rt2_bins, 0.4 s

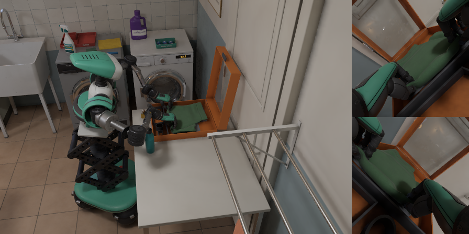R 503 -67 46, 27 1 -96, 93 25 26, 2, tips 17 34 124, 22 52 126, 3 50 127, -13 47 122, -28 49 109. L 494 122 49, 27 -1 -96, -95 18 -26, 1, tips 14 -35 124, 21 -52 126, 3 -51 127, -13 -48 122, -28 -49 110. Base. Camera 371 -1726 1418, 7 78 -62, 99 -10 -1

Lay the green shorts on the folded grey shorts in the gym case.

0 131 128 127 127 126 129 254 128 128 128 128 128 128 128 128 128 128 128 128 128 128 128 130 128 128 127 126 127 254 128 128 128 128 128 128 128 128 128 128 128 128 128 128 128 128 128 128
